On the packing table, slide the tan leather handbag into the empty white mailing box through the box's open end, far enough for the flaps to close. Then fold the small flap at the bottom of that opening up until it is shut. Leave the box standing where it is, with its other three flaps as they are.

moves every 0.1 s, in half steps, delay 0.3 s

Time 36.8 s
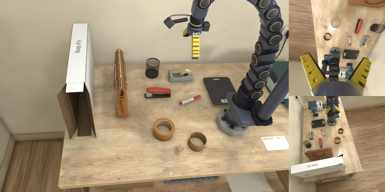C548 R548625424500600499489501599088e594581430

hold
R491512493499500503500
R476530486500500507500
R458550476500502512500
R445566465499502517500
R437576461498502520500
R435578462500502519500
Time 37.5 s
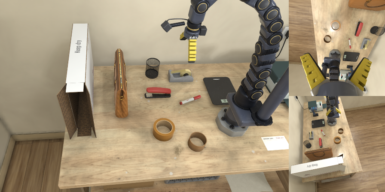C548 R545629422497600499489501599088e593582429

R434578463498502520500
R433580461499502522500
R434578460499502522500
R435578462498502520500
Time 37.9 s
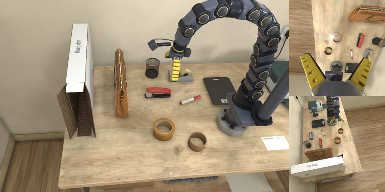C548 R531646413484599499491500600088e586588424

R434578460498502520500
R434578460499500522500
R434580460499500522500
R434578460499502522500
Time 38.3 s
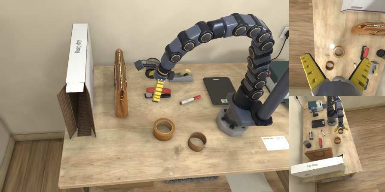C548 R518661406471596498493500600088e577597416

R434578460498502520500
R434578460496502521500
R434580460496502521500
R433578461499502522500
